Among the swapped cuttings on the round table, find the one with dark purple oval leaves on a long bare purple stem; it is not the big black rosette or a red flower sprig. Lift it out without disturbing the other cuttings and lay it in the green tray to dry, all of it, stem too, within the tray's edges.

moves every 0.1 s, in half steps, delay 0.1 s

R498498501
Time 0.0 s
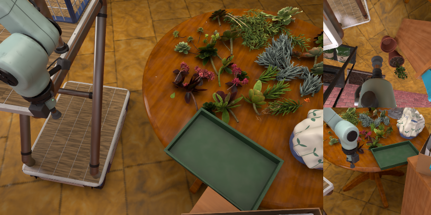C557 R432633331500600500598500482040e386509366

hold
Re491498484
Re485498473
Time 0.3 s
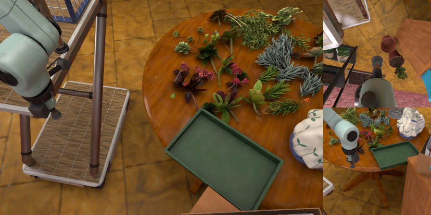C557 R432633330500600500598500482040e385509366

Re485498473
R501498504e487498479
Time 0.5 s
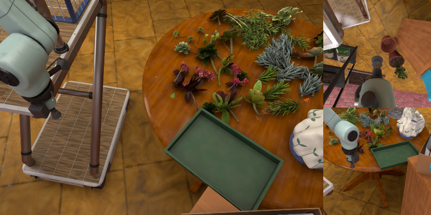C557 R431633331500600500598500482040e384509363

R508498509e496500490
R519500515500498500500
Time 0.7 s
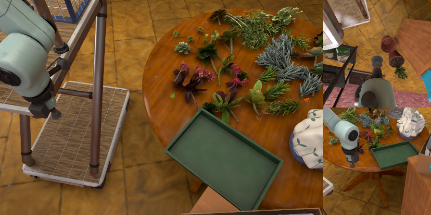C557 R432633331500600500598500482040e382509360

R537502526497492500500
R554504538494486500500
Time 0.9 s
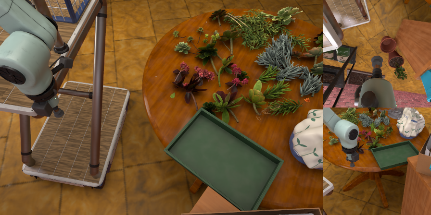C557 R434633332500600500599500483040e383509360

R570506550491472502500
R581510556487456503500
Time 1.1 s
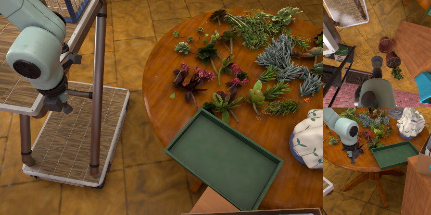C557 R440633336500600498599500488040e386510362

R584516559484448503500
R580518558483446502500
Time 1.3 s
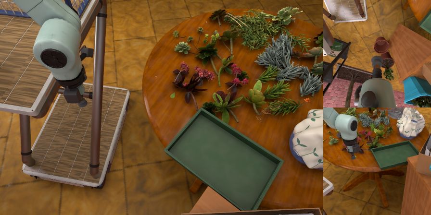C557 R449635342499600493600502505040e392513365

R580520558483444502500
R581524556483444502500e550536523
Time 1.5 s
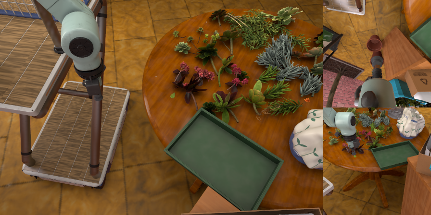C557 R458637348500599487597504525040e398516370

R581528556483444502500e549540510
R579530556484444503500e549544502
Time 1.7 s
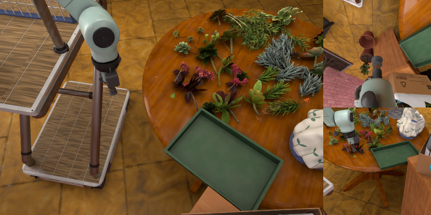C557 R467640355502598480589507545040e404520372

R577532555483442505500e551546506
R577534555483442502500e549550513
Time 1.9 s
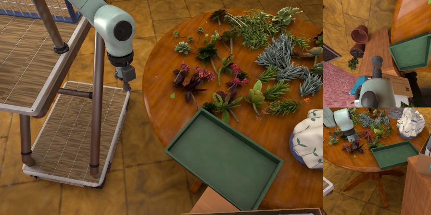C557 R476643361505597475577512563040e409525373

R577536555483444502500e549552513
R575538552483444502500e547556514
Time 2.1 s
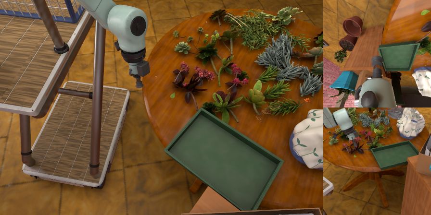C557 R485647367510595470561518578040e415531374

R575540552483444502500
R575542552483444502500
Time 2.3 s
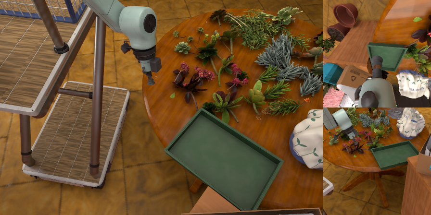C557 R494652373516593467542524587040e421537375

R573546550483444502500
R572550549484444503500
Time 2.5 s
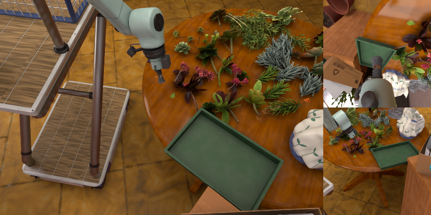C557 R503657378522591465522531593040e426544379

R571556547484446503500
R567560543486452502500
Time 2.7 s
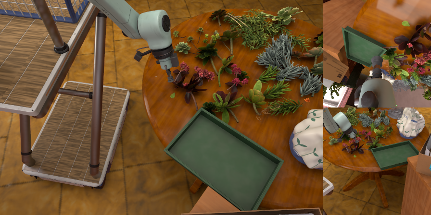C557 R511662384528589464502537593040e430552381

R553558533490466501500
R540554524494480500500
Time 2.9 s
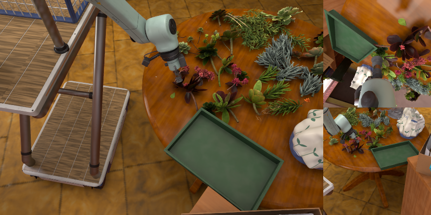C557 R519669389534588465484542589040e435561384

R524540516497490500500
R511524506499496498500
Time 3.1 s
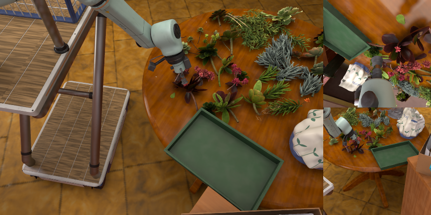C557 R523676391536587466476544587040e437569386

R503510503
hold
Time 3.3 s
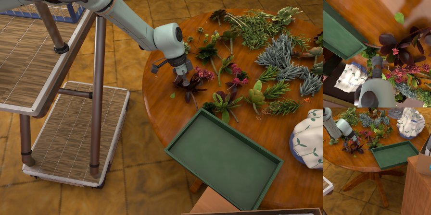C557 R525679392537587466475544586040e438573387

hold
hold
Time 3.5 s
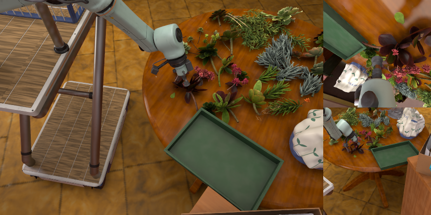C557 R525679392537586466475544586040e438573387

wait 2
R496496501
hold
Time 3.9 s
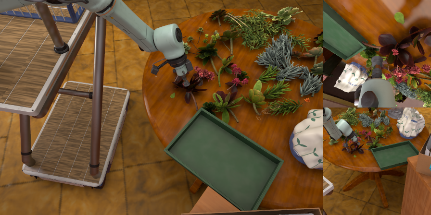C557 R525679392537586466475544586040e438573387

R498496501
hold
hold
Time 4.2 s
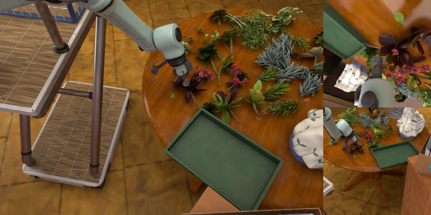C557 R525679392537586466475544586040e438572387

R503506503500500500460
R507514505
R508522503500498497500
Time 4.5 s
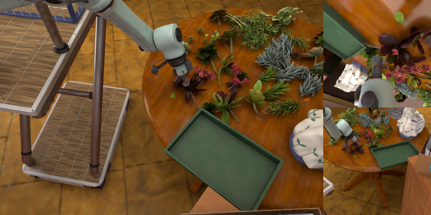C557 R525679392537586466475544586040e439573387

R510528502
R510528502500500497500
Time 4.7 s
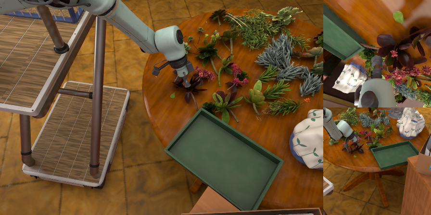C557 R526682393538586467475544586000e439576388

R507524502
R506518500
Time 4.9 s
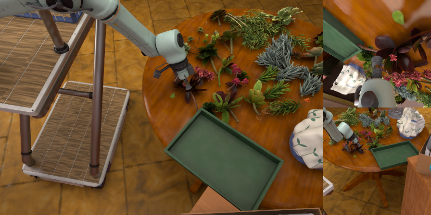C557 R528686393539586467475545586000e440579388

R506514500
R506510500
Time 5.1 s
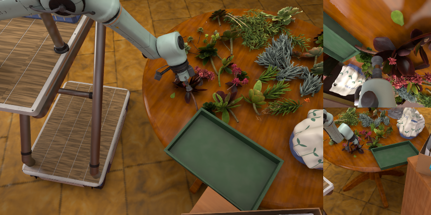C557 R528688393539586467475545586000e440582388

R503508500
R503506500
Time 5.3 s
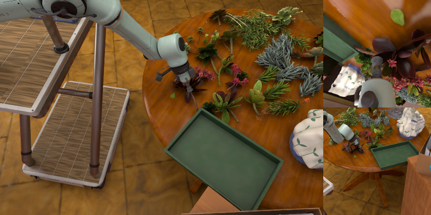C557 R529689393539586467475545586000e441584389

R503504500
hold
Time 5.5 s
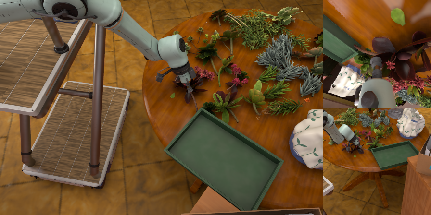C557 R530690393539586467475545586000e441585389

hold
R497494503
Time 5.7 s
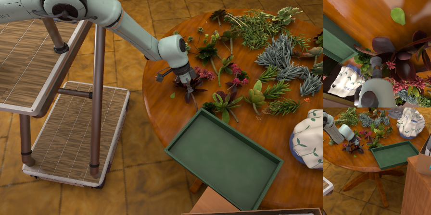C557 R530690393539586467475545586000e441586389

R494482505
R495464504
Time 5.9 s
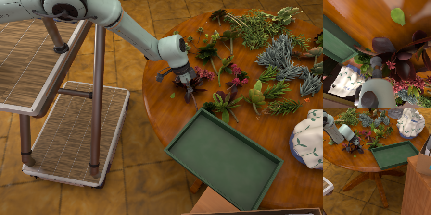C557 R530690393539586467475545586000e441585389

R500446497
R502428485
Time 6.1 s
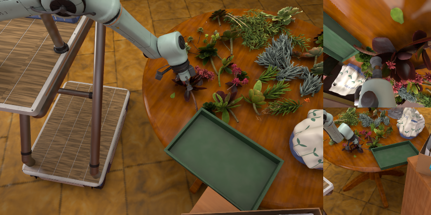C557 R529686393539586467475545586000e440582389

R507416472500498500500
R512422450499494498500
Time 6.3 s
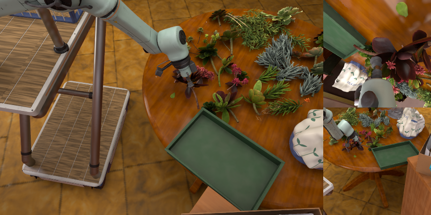C557 R529679392539586467475545586000e439576387

R517436429499490498500
R521452415499488498500e490476437
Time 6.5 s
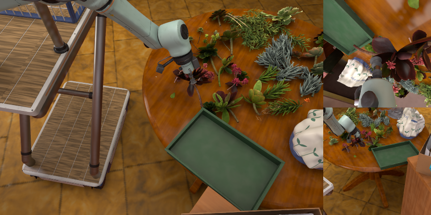C557 R531670386540585467474545585000e438569383

R523466408499488498500
R525480404499488498500
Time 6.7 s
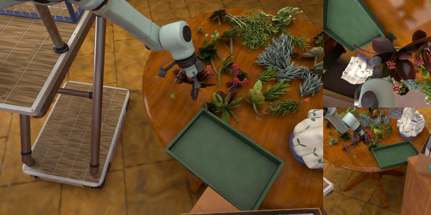C557 R533664377542585468470546584000e436566376

R523488402497488497500
R523498402497488497500
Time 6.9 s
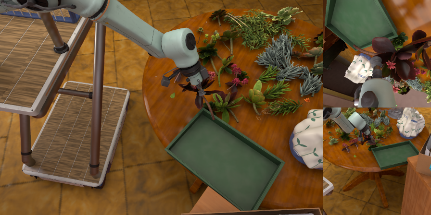C557 R536662366544585470466547582000e436566370

R523504402499488498500
R523512402500488497500
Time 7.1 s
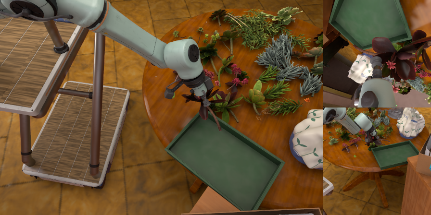C557 R538662355546584471463548580000e436568364

R523520402499488496500
R523530408497490497500
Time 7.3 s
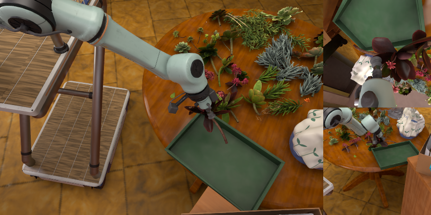C557 R541663344548584473460548578000e435572357

R520540416499494498500
R516548436
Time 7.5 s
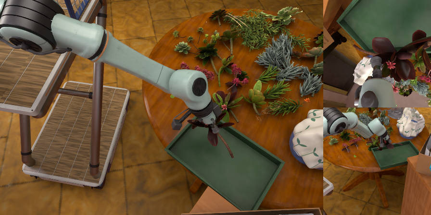C557 R544666333550583474457549576000e436579351

R510550457500498500500
R506538479
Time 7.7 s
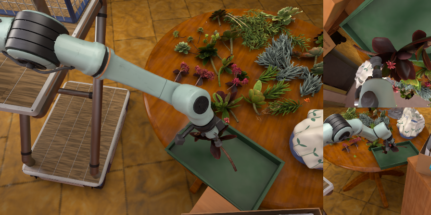C557 R545672326550583475457549575000e436588347

R502524493
R500510500
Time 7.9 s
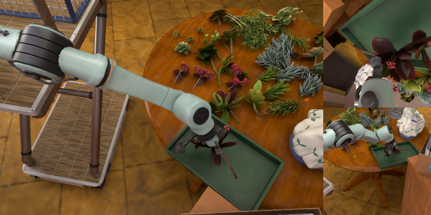C557 R546677323550583475456549575000e436594346

hold
hold
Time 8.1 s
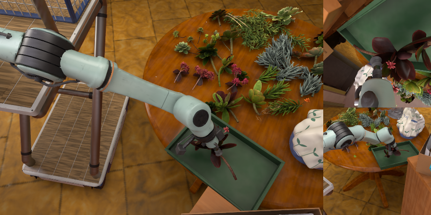C557 R546678322550583475456550575000e436595347

hold
hold
R501498502
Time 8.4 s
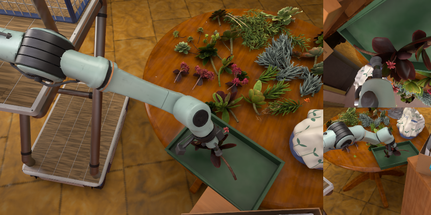C557 R546678322550583475456550575000e436595347

R503500503
hold
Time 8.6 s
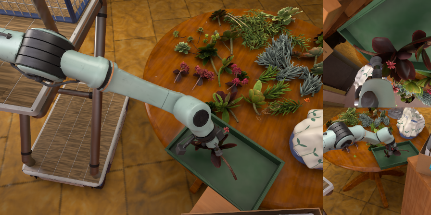C557 R546678322550583475456550575000e436595347

hold
hold
R498508501
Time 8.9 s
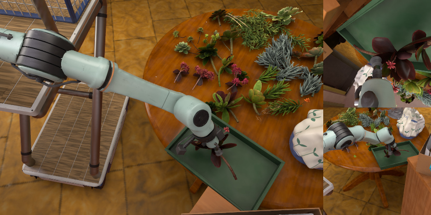C557 R546679323550583475456549575000e436596347

R500520503501498502500
R500528503500496503500
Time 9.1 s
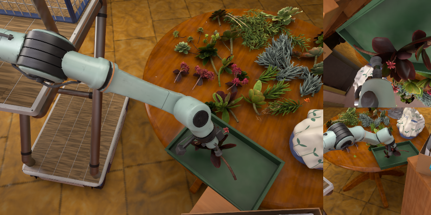C557 R546680323550583475456549575000e436596347

R498532501500494503500
R501526502
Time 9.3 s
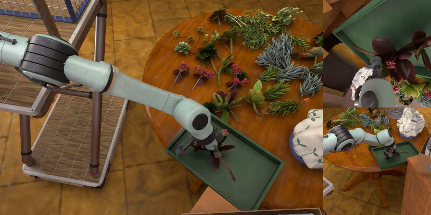C557 R546684323550583476454549574000e437600347

R501522502
R500514503
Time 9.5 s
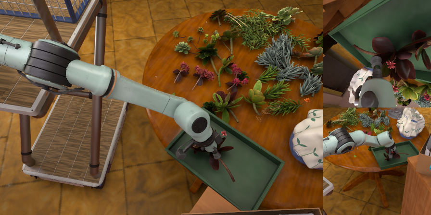C557 R546687323550584477453549574000e437603347

R498510501500500500530
hold
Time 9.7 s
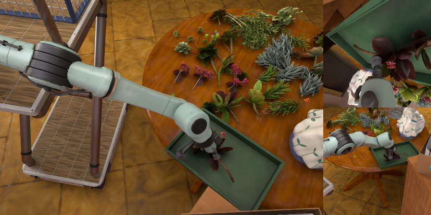C557 R546688323550584477453549573000e437605348

hold
hold
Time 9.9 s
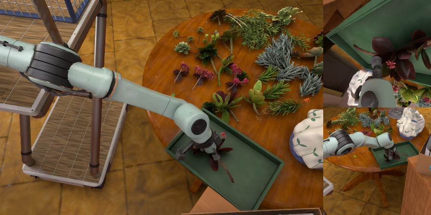C557 R546689323550584477453549574040e437606348

hold
hold
hold
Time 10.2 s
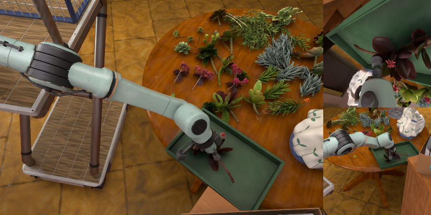C557 R547689323550584477453548574040e437606348

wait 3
R494490500
R490478498
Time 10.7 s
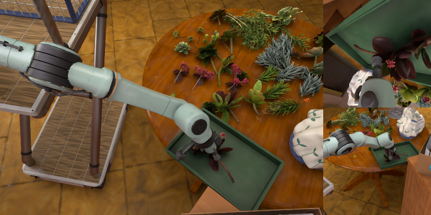C557 R547689323550584477453548574040e437606348

R489462496
R486448496e490440480
